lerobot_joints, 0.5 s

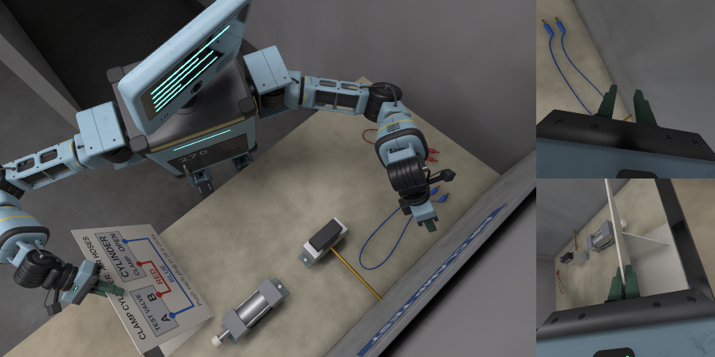R joints 93 94 -72 119 -63 51 8, 432 -363 237, 45 58 -68, 29 -82 -50, 3. L joints 97 63 -60 94 55 -95 -83, 571 494 278, 45 34 -83, 88 -32 35, 30. Torso joints 471. Base. Camera 690 63 1134, -43 8 -90, 35 93 -8
{"right_j1.pos": 92.6, "right_j2.pos": 93.7, "right_j3.pos": -72.0, "right_j4.pos": 118.6, "right_j5.pos": -62.6, "right_j6.pos": 51.4, "right_j7.pos": 7.5, "right_grip.pos": 3, "left_j1.pos": 96.9, "left_j2.pos": 63.2, "left_j3.pos": -59.7, "left_j4.pos": 94.4, "left_j5.pos": 55.3, "left_j6.pos": -94.7, "left_j7.pos": -82.7, "left_grip.pos": 27, "t1.pos": 471.3, "forward.pos": 0.0, "left.pos": 0.0, "turn_left.pos": 0.0}

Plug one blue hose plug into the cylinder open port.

{"right_j1.pos": 92.6, "right_j2.pos": 93.7, "right_j3.pos": -71.9, "right_j4.pos": 118.7, "right_j5.pos": -62.7, "right_j6.pos": 51.3, "right_j7.pos": 7.6, "right_grip.pos": 0, "left_j1.pos": 90.0, "left_j2.pos": 66.4, "left_j3.pos": -61.2, "left_j4.pos": 83.2, "left_j5.pos": 55.6, "left_j6.pos": -94.8, "left_j7.pos": -78.3, "left_grip.pos": 27, "t1.pos": 471.3, "forward.pos": 0.0, "left.pos": 0.0, "turn_left.pos": 0.0}
